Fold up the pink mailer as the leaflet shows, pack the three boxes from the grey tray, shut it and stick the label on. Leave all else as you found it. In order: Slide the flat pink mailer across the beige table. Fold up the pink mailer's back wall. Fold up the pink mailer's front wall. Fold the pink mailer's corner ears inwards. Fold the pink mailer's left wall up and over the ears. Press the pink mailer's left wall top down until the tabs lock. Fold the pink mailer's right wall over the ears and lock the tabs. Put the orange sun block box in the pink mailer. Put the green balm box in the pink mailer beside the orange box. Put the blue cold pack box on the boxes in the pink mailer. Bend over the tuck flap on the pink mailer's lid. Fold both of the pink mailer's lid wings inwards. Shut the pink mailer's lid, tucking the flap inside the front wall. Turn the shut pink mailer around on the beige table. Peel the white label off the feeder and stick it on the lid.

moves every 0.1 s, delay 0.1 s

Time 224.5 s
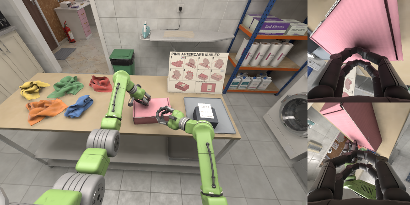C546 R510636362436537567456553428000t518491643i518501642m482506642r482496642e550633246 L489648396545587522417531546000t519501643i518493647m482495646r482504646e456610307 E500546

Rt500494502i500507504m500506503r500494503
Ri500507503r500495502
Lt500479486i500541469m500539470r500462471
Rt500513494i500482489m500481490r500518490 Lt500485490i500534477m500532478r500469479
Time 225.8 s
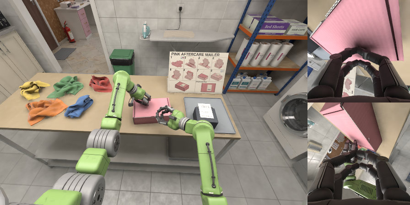C546 R510636362436537567456553428002t518486643i518504644m482509643r482493643e550633246 L489649396545587522417531546000t518502642i518494646m482495646r482504645e456610307 E500546

Rt500514494i500483489m500482490r500518490 Lt500474483
Rt500528485i500465473m500464475r500535475 Lt500508505i500501500m500500501r500501502
Rt500530481i500462467m500462469r500538469 Lt500505505i500502500m500501501r500500502
Rt500521488i500472479m500470479r500529479 Li500501500m500500501r500501501
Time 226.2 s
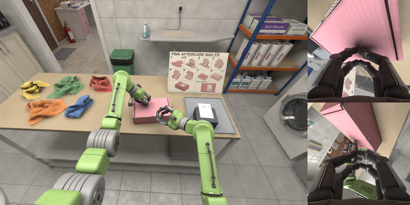C546 R510636362436537567456553428000t518492642i518501641m482506641r482496641e550633246 L489648396545587522417531546000t518504644i518492648m482493647r482506647e456610307 E500546

Rt500514493i500480487m500478487r500521487 Lt500501502i500503499m500502499r500499499
Rt500507496i500488493m500487493r500512493 Lt500494497i500520490m500519491r500482491
Rt500501500i500497500m500496499r500503499 Lt500482488i500537475m500536476r500465477
Rt500494502i500507504m500506503r500494503 Lt500471478i500549457m500547459r500453460
Rt500494502 Lt500472479i500548458
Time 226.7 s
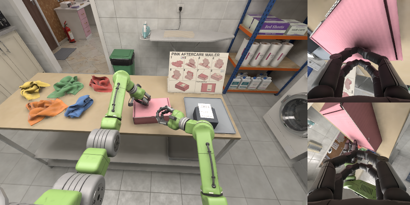C546 R510636363436538567456553428000t518490643i518502642m482507643r482495642e550633246 L489648396545587522417531546000t518502644i518493647m482495647r482505646e456610307 E500546

Rr500496502 Lt500473481m500546460r500455461
Rt500512495i500484491m500483491r500516492 Li500547459
Rt500526486i500466475m500465476r500534476
Rt500530481i500461467m500461468r500538468
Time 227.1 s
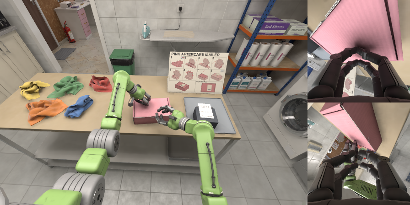C546 R510636362436537567456553428000t518490642i518501642m482506642r482495642e550633246 L489648396545587522417531546000t518501642i518493647m482495647r482504646e456610307 E500546

Rt500522487i500471478m500470478r500530478
Rt500515492i500478486m500478486r500522486 Lt501477483i500545462m500543463r500458464
Rt500508496i500487493m500486493r500514493 Lt501482488i500539471m500537472r500465473
Rt500501499i500496498m500495498r500505498 Lt500489492i500531480m500529480r500472481
Rt500494502i500505503m500505503r500495503 Lt500495496i500522487m500520487r500481488
Rt500494502i500506503m500505503r500494503 Lt500501499i500511494m500510494r500491494
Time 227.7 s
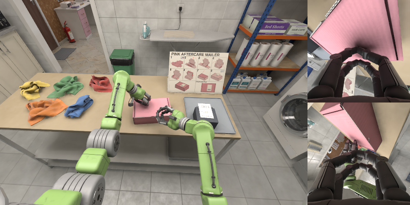C546 R510636362436537567456553428000t518489643i518502642m482507642r482495642e550633246 L489648396545587522417531546000t518503643i518494647m482495647r482504646e456610307 E500546

Rm500504502r500496502 Lt500505501i500503498m500503498r500499498
Rt500509496i500488493m500487493r500513493 Lt500504501m500502498
Rt500524488i500470479m500468479r500532479 Lt500493497i500517491m500517490r500483491
Rt500531481i500461467m500461468r500539468 Lt500481489i500534476m500534476r500466477
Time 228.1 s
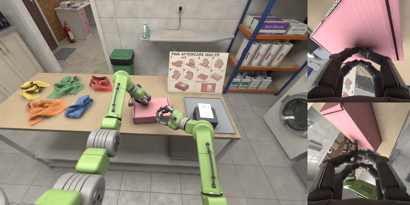C546 R510636362436537567456553428000t518490642i518501642m482506642r482496642e550633246 L489649396545587522417531546000t518506642i518495646m482494645r482506645e456610307 E500546

Rt500523487i500470477m500469477r500531477 Lt500472481i500544461m500544462r500456463
Rt500516491i500478485m500477485r500523485 Lt500473482i500544462m500544463
Rt500509495i500486492m500485492r500514492 Lt500474483
Rt500503498i500495498m500494497r500505497 Lr500457464
Rt500496501i500505503m500504502r500496502 Li500545461m500544463
Rt500495502i500507504m500505503r500494503 Lt500475484i500546461
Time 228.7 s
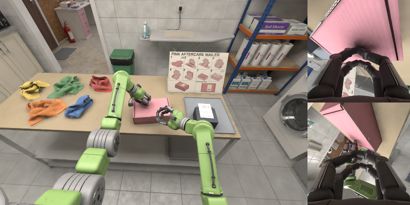C546 R510636362436537567456553428000t518489643i518501642m482507642r482495642e550633246 L489649396545587522417531546000t518501641i518494646m482495645r482504644e456610307 E500546

Lm500545463
Rt500510496i500487493m500486493r500514493 Lt500480487i500541468m500540470r500462471
Rt500524486i500468476m500467477r500533477 Lt500486491i500534476m500532478r500469479
Rt500530480i500461465m500461467r500539467 Lt500492495i500526485m500524486r500477487
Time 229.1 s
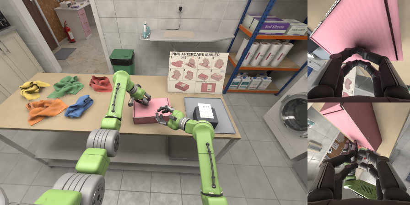C546 R510636362436537567456553428000t518488644i518504644m482508644r482493643e550633246 L489649396545587522417531546000t518501642i518494646m482495645r482504645e456610307 E500546

Rt500524485i500468473m500467474r500533474 Lt500498499i500516492m500515493r500487493
Rt500517490i500475482m500475483r500525483 Lt500504501i500505498m500504498r500497498
Rt500511494i500483489m500483490r500517490 Lt500505502i500503499m500502499r500499499
Rt500504498i500492496m500492496r500508496 Lt500501501i500505498m500505498r500495498
